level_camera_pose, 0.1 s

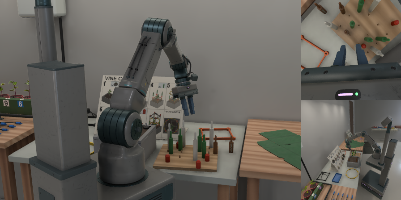R 160 456 1591, 18 95 -24, -80 0 -60, 24. Base. Camera 1367, -1 24 97, 100 3 0
R540614648518595476420500440024 B500500500

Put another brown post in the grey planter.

R548622642516596476416500446024
